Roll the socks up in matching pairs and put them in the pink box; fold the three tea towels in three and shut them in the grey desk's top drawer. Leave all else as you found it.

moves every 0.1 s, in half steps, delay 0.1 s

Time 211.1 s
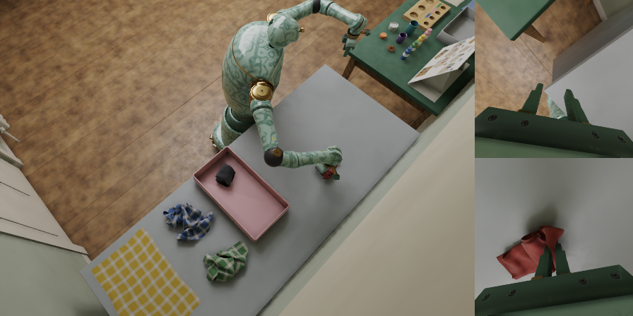C566 R617875400503600502414503450008e543807391 L664850580500600500487500401042e616810633

R503488503483496527500
R505490505484496525500
R505492505484496525500
R504494507484496525500
R506494508484496525500
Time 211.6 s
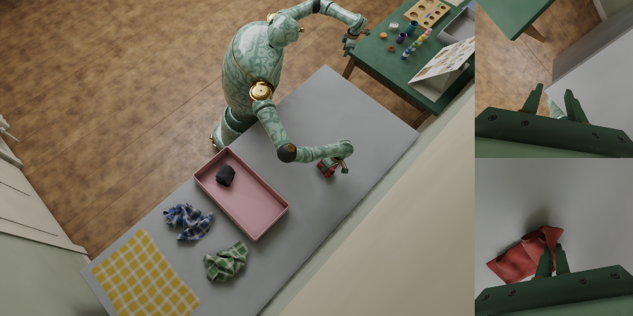C566 R618873401480597487418476449008e557805395 L664850580500600500487500401042e616810633

R506494508484496525500
R504494507484496525500
R504494507484496525500
R506492508484494525500
R506492508484494525500
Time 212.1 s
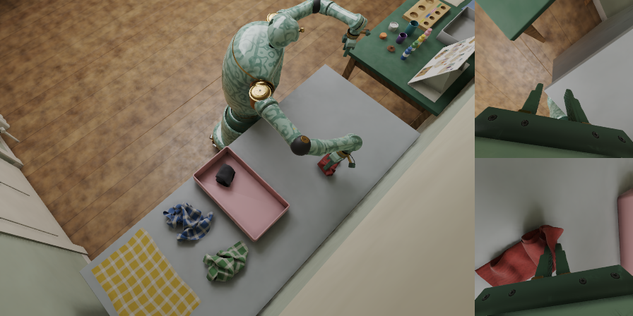C566 R620872403460587472427452451008e572802402 L664850580500600500487500401042e616810633

R506492508484494523500
R511494513485492521500
R516496518485490521500
R519498523485488521500
R521500524485486517500
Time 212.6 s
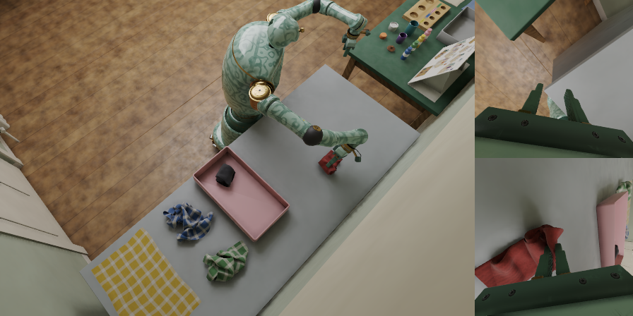C566 R623870407446571456445430455008e589800417 L664850580500600500487500401042e616810633

R521502522491488510500
R519506521497490503500
R519508521500492500500
R519508523500492500500
R518506521503496497500
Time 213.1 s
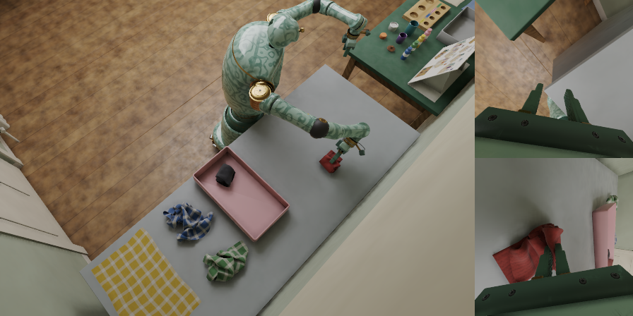C566 R628872412446567449451426454008e595802424 L664850580500600500487500401042e616810633

R514506518505498495500
R513504515506500493500
R513504515506500493500
R508502510
hold
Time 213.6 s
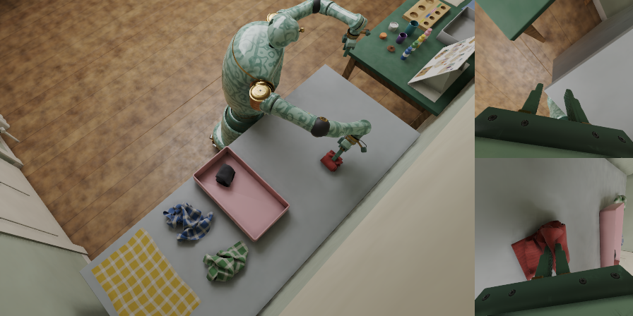C566 R632873417450571451449430450008e596803426 L664850580500600500487500401042e616810633

R500500500500500498500
hold
hold
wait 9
R503500505
R508502510502500500500
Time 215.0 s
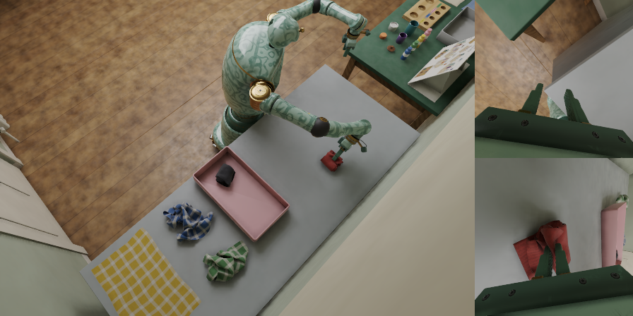C566 R633874417451572451448431450008e596803426 L664850580500600500487500401042e616810633

R511504513502500499500
R511504513502500499504
R507500506
R500496500500498500511
R497494497
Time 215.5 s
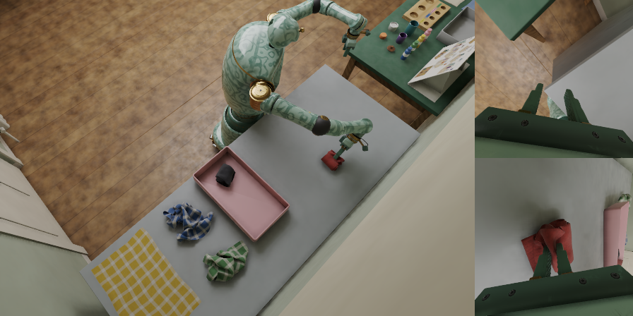C566 R635874419451573452448432449023e598804429 L664850580500600500487500401042e616810633

R497494497500500498500
R503488505506502491500
R511484513515502483500
R516482518517502480500
R517482516519502480516
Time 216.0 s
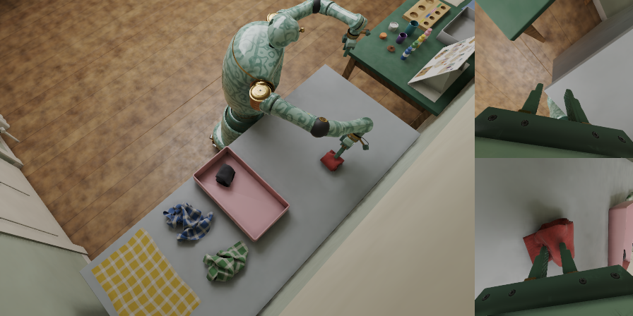C566 R636872421457579457443439445023e596802425 L664850580500600500487500401042e616810633

R508484508520502478500
R500484500520504476527
R493482496522504477500
R493482496522502477515
R493482494522502477500
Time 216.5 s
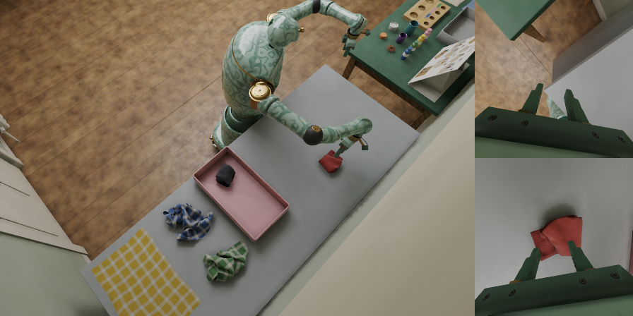C566 R637867422475594476431465437069e584800411 L664850580500600500487499401042e616810633

R491484494522504477521
R486490488522504479500
R482498483522502479519
R479504478520502478500
R478504480519504480500
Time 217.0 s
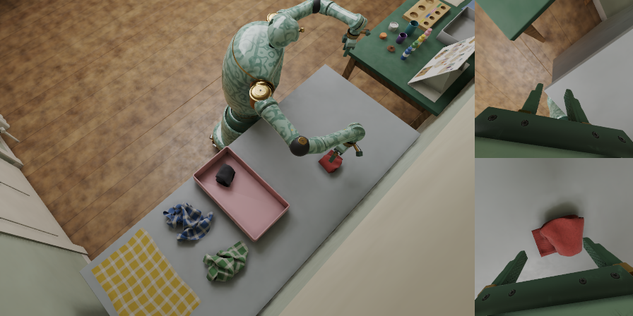C566 R634865418495600495425492434109e568803399 L664850580500600500487499401042e616810633

R487502486511502488500
hold
hold
R500498502
hold
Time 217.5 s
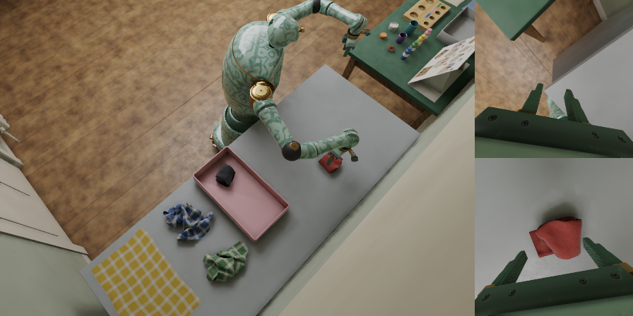C566 R632866417500600499424499435109e563804397 L664850580500600500487500401042e616810633

hold
R488504491509502490482
R476508482517502480463
R466510473523504475500
R467510473523504475482
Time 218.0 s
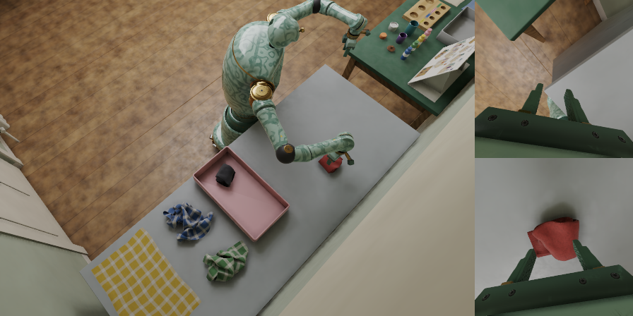C566 R629867414509599507424511436072e556806394 L664850580500600500487500401042e616810633

R469510476521504474500
R470506478520504476500
R479502485512502484500
hold
hold
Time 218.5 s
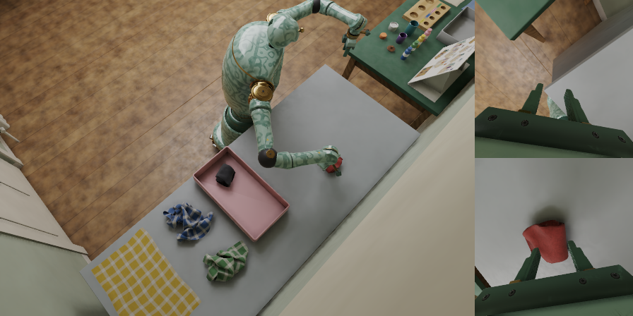C566 R623868409527594521427534441054e536808390 L663850580500600500487500401042e616810633

R500500500502500500500
hold
R498500500500500500500
R500502502
R500512502
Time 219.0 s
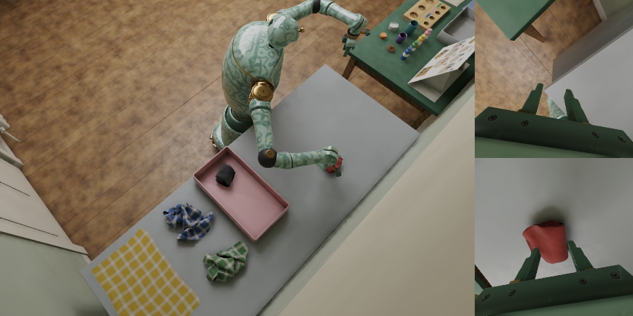C566 R623869409527594522426535442054e536808390 L664850580500600500487500401042e616810633

R500522500500500498500
R500528500
R500528502500500498500
R500524502
R500518500
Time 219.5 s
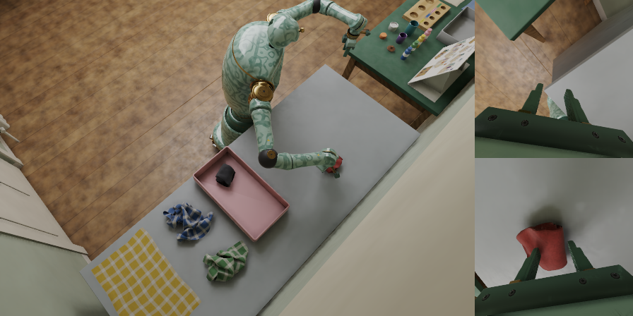C566 R623875409528593522427536442054e537809390 L664850580500600500487500401042e616810633

R500516500
R500514500500500500496
R501510502500500498500
R501502502503500495495
R503500503503500495500
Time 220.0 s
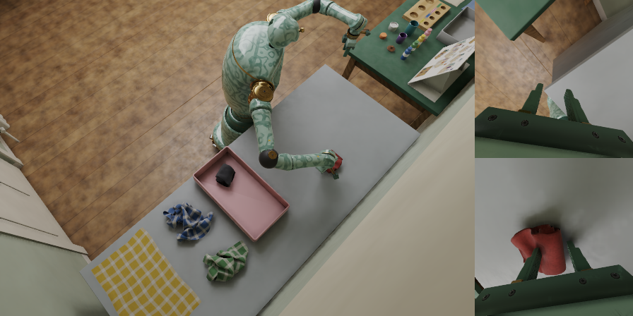C566 R624879409529593523427537442045e537810390 L664850580500600500487500401042e616810633

R503498503503500495494
R505498505
R503498505500500500494
R503496505
R505496503500500502494
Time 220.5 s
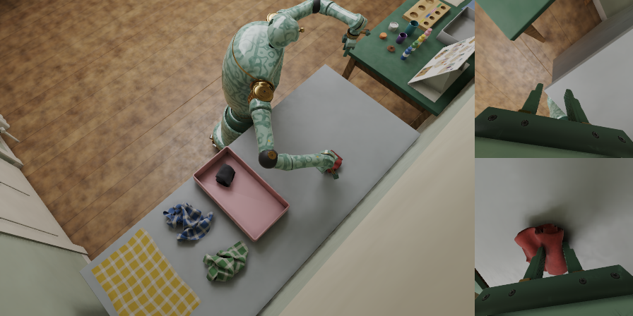C566 R625878410531592524428539443034e537810390 L664850580500600500487500401042e616810633

R505496505500500500500
R507498506500500498493
R507498506
R505500505502500499497
R503500503
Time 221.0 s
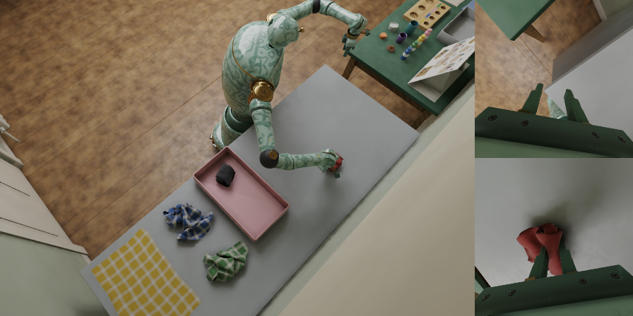C566 R626877411531592525428540443019e538811390 L664850580500600500487500401042e616810633

hold
hold
R500500502500500500494
hold
hold
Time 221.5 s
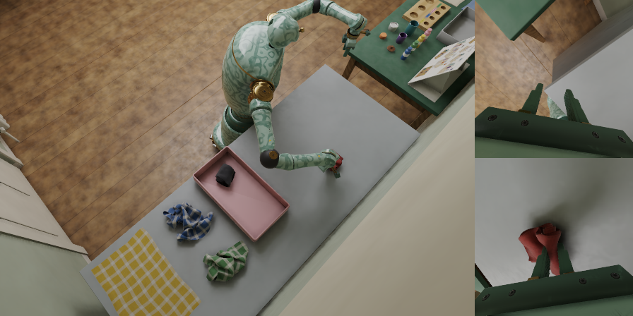C566 R627877412532591525428541443016e538811390 L664850580500600500487500401042e616810633

R500502500500500500492
hold
R500502500500500500493
R500500500500500500493
R500500500500500500494
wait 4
R500500502492500508500
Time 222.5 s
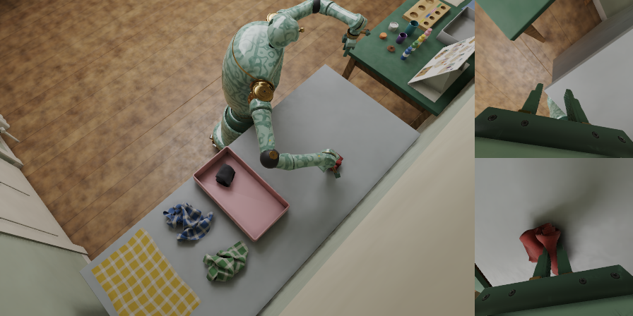C566 R627877412532591525428541443012e539811390 L664850580500600500487500401042e616810633

R501496502483500518500
R505494505480498524500
R505494505480498524500
R503492503480500524500
R503492503479500526500
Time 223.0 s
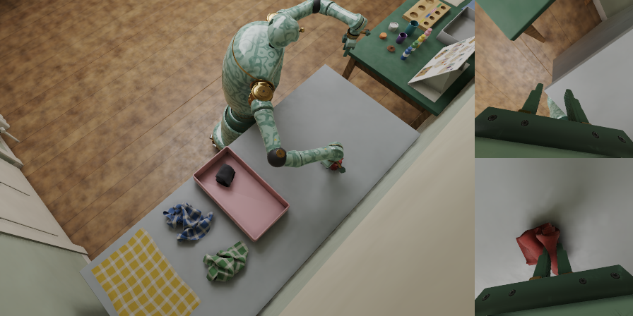C566 R627876413516598512424520438012e547810392 L664850580500600500487500401042e616810633

R503490503479500526500
R503490503479500526500
R501490504480498524500
R503490505480498524500
R505492505480498524500
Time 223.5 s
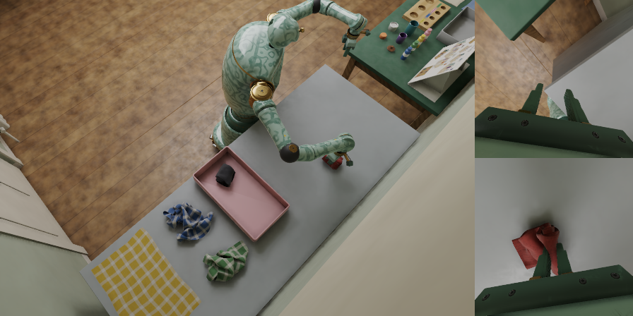C566 R628874414492599493424490436012e564807397 L664850580500600500487500401042e616810633

R505492505480498524500
R504494507480498524500
R506494508480498522500
R506494508480498522500
R504494507480498522500
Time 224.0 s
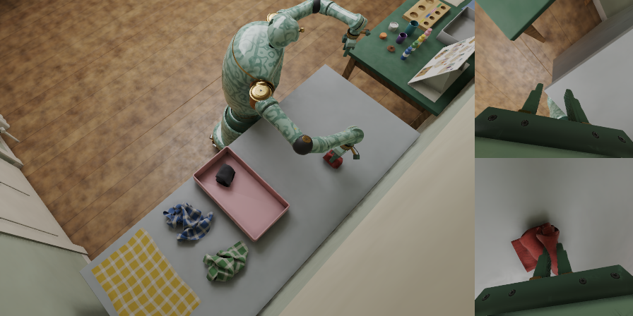C566 R630873415473593476429464439012e578803406 L664850580500600500487500401042e616810633

R505492505480498522500
R507492506480498522500
R506492508480496524500
R508492510480496524500
R511494513481496520500
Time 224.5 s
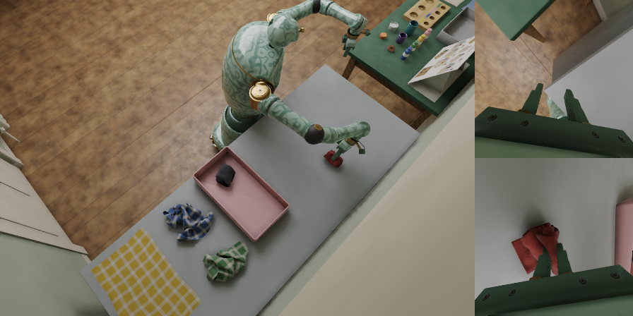C566 R632871417456580460440441446012e591801419 L664850580500600500487500401042e616810633

R516496518483494518500
R519498521483494518500
R521500522484494517500
R521502522489494510500
R519504523495494503500
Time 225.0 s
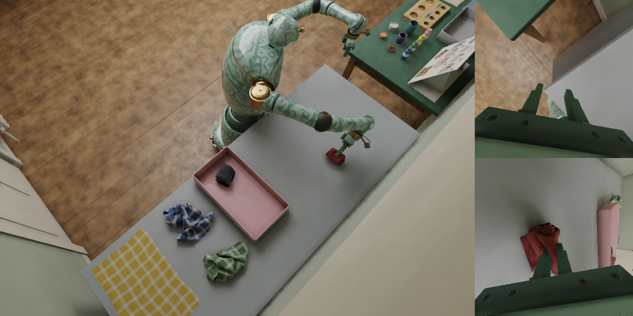C566 R637871422448568449452427452012e600803433 L664850580500600500487500401042e616810633

R519506523498494501500
R519508521500496500500
R518506519503498497500
R514506518505498495500
R515506516506498493500
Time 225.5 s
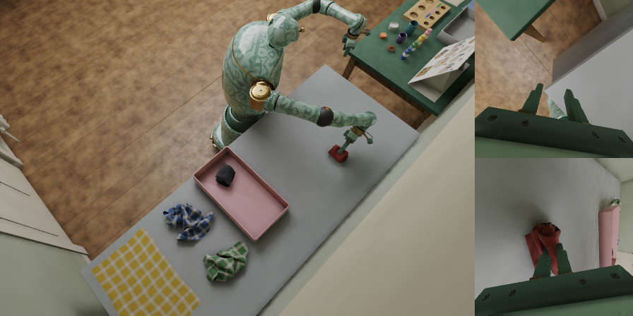C566 R642873428450569447452428450012e604806442 L664850580500600500487500401042e616810633

R513506515506500493500
R508502510
hold
hold
hold
hold
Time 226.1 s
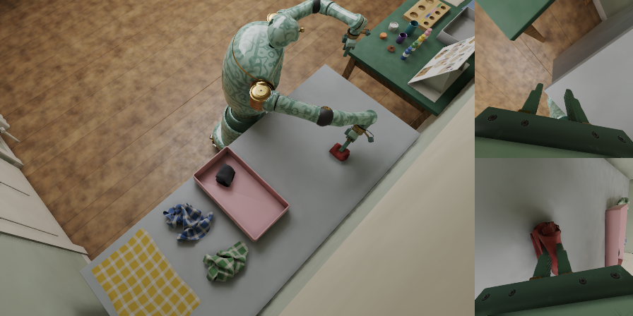C566 R644874430453572449450431448012e604807443 L664850580500600500487500401042e616810633

hold
R503500503502500499500
R506502508505500497500
R510504511507500496500
R508502510505500495510
R503500505
R498498500502498499508
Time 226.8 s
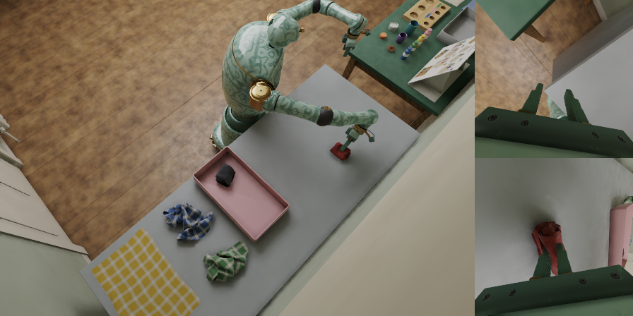C566 R646874432455575452448434445022e604807443 L664850580500600500487500401042e616810633

R497496495
R497492497
R503490505508502492500
R509486513516502483500
R513482515522502479500
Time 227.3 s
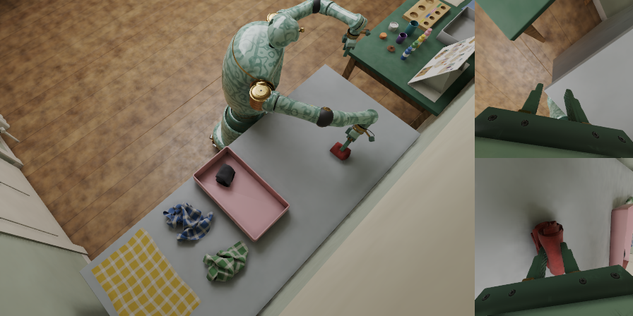C566 R646873432457578454447437443027e603806440 L664850580500600500487500401042e616810633

R515482516522502477514
R508482508522502477500
R498482500522502479527e461496433
R493480494521502481500
R493480494521502481514
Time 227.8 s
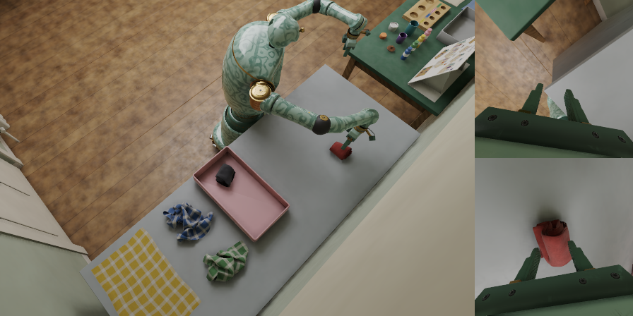C566 R648868434475593473435463434056e594802423 L664850580500600500487499401042e616810633

R493480496521502481500
R491482494521502481520
R488490489519502480500
R483498484519504482520
R481504479516504483500
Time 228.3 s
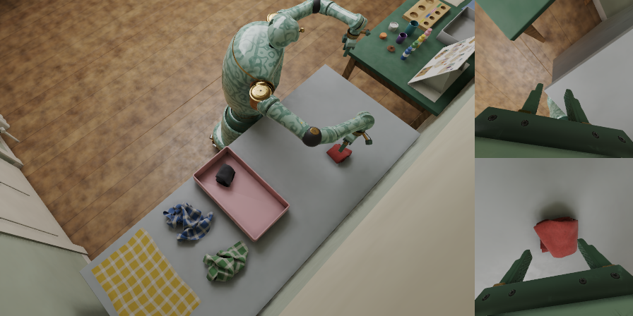C566 R646864432492599491429487430104e582804409 L664850580500600500487499401042e616810633

R482504479516502485500
R489502487511500490500
hold
hold
hold
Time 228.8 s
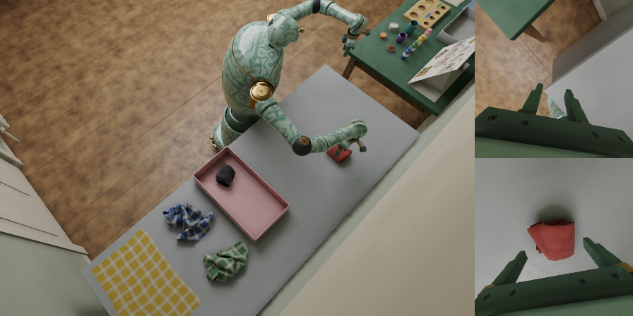C566 R643865429500600500428500431110e575806404 L664850580500600500487500401042e616810633

hold
hold
R498512500500502500500
R497526497
R495534495
R495532495
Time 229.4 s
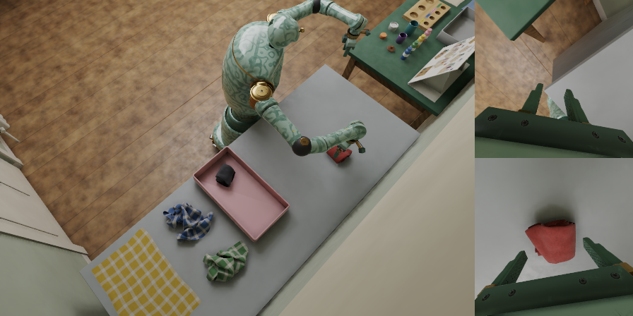C566 R643870428500600500427500431110e575808404 L664850580500600500487500401042e616810633

R497530497
R498530500
R500530500
R498530500
R500528500
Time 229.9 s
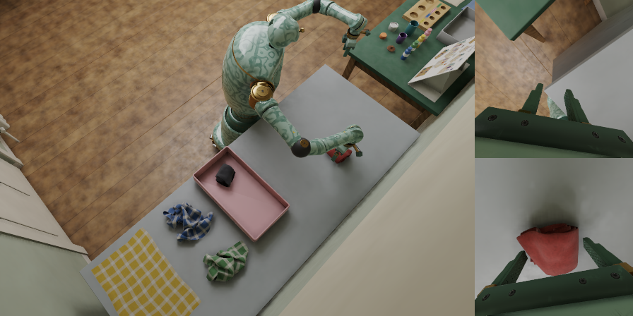C566 R643877428500600500427500431110e575811404 L664850580500600500487500401042e616810633

R498526501
R500516500
hold
hold
R498498501500500500493
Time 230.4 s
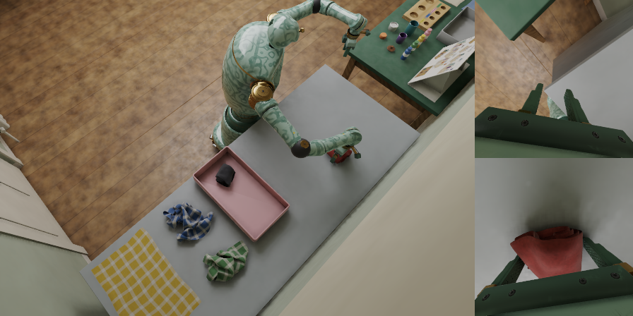C566 R643882427500600500427500431110e575814404 L664850580500600500487500401042e616810633

hold
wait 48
R500500500500500500492
hold
hold
hold
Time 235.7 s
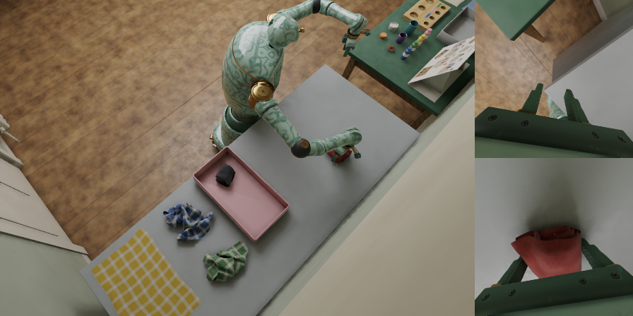C566 R643882428500600500427500431095e575814405 L664850580500600500487500401042e616810633

R498498500500500498493
hold
hold
hold
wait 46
R500498502500500500492
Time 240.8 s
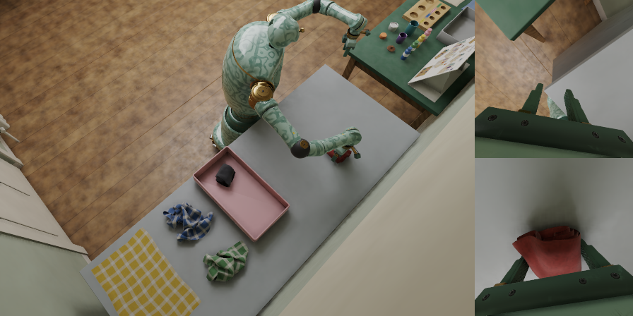C566 R643882428500600500427500431088e575814404 L664850580500600500487500401042e616810633

hold
hold
R498500500
R498500500500500500493
hold
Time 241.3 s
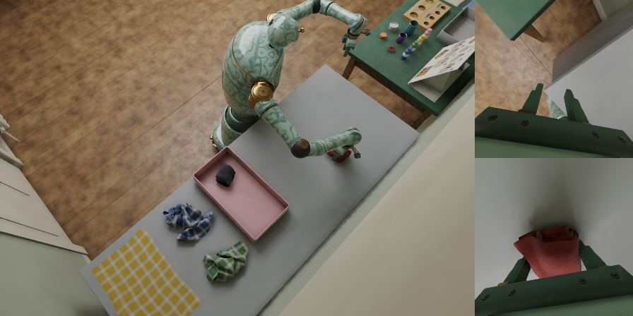C566 R643882428500600500427500431073e575814404 L664850580500600500487500401042e616810633

R500498500500500500497
hold
hold
R498500500500500500495
hold
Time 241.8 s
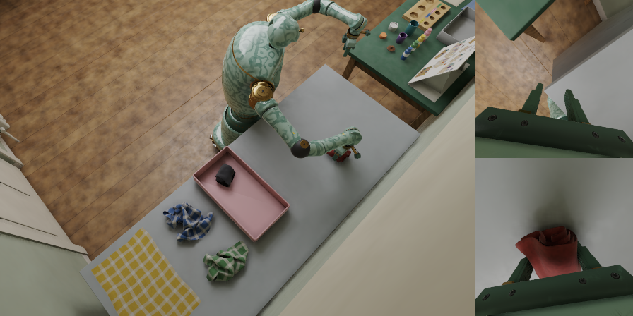C566 R643882428500600500427500431065e575814404 L664850580500600500487500401042e616810633

R498500500500500500497
hold
R500498502500500500495
hold
R500498500500500500492
